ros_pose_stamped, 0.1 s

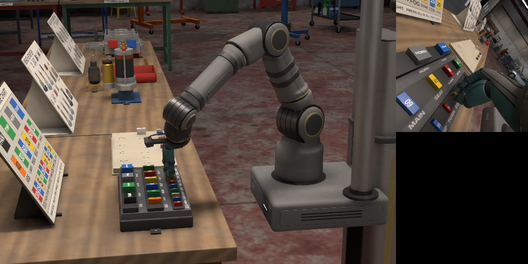R 418 89 46, -4 -3 -100, 9 -100 2, 0, tips 14 32 104, 21 45 105, 7 44 105. Base. Camera 534 1672 628, -11 -95 -29, -99 12 -1
pose: {position: {x: 0.4185, y: 0.0890, z: 0.0464}, orientation: {x: 0.999, y: 0.043, z: -0.018, w: 0.013}}
gripper: {position: 0.0000}
thumb: {thumb_x: 0.0136, thumb_y: 0.0319, thumb_z: 0.1039}
index: {index_x: 0.0207, index_y: 0.0450, index_z: 0.1051}
middle: {middle_x: 0.0069, middle_y: 0.0439, middle_z: 0.1049}
base: {forward: 0.0000, left: 0.0000, turn_left: 0.000}

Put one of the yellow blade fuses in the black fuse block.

pose: {position: {x: 0.4181, y: 0.0897, z: 0.0431}, orientation: {x: 0.999, y: 0.043, z: -0.019, w: 0.014}}
thumb: {thumb_x: 0.0146, thumb_y: 0.0509, thumb_z: 0.0959}
index: {index_x: 0.0177, index_y: 0.0360, index_z: 0.1011}
middle: {middle_x: 0.0039, middle_y: 0.0334, middle_z: 0.0989}
base: {forward: 0.0001, left: 0.0002, turn_left: -0.001}
